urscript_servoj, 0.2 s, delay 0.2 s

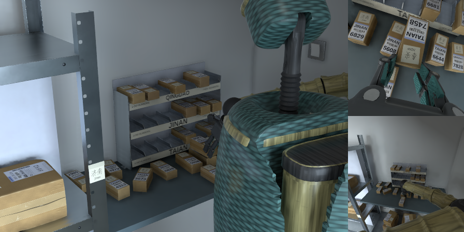R joints 100 55 68 116 -116 -59 60, 762 -228 101, 46 8 -89, 17 -99 0, 53. Torso joints 642. Base. Camera -758 665 910, 85 -40 -35, -43 -90 -1
servoj([1.7382, 0.9618, 1.1889, 2.0243, -2.0190, -1.0277, 1.0475])
rq_move(134)
set_torso([0.642])
set_base([0.000, 0.000, 0.0000])

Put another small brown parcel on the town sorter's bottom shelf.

servoj([1.7469, 1.0203, 1.1795, 1.8967, -1.9254, -0.9636, 0.8332])
rq_move(156)
set_torso([0.640])
set_base([0.000, 0.000, 0.0002])
